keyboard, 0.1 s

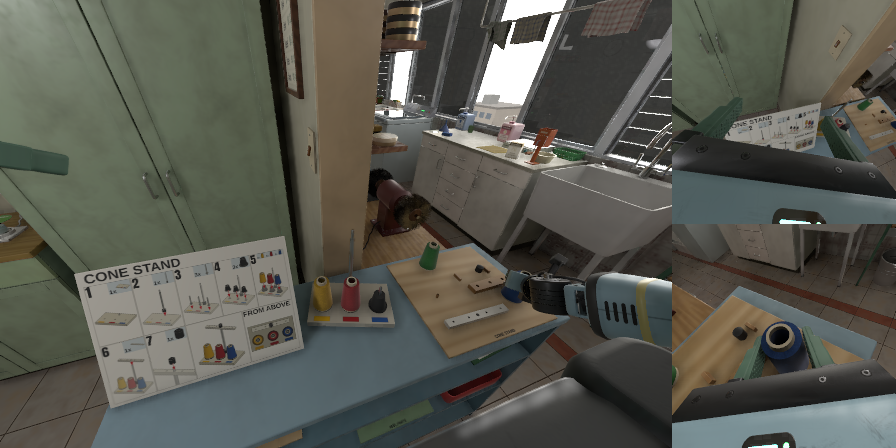R 561 526 466, 42 57 71, 86 0 -51, 48. L -340 71 224, 9 53 84, 99 5 -14, 110. Base. Head -17 34. Camera 602, 0 56 83, 100 0 0

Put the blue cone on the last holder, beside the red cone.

R> a1 r7 x3
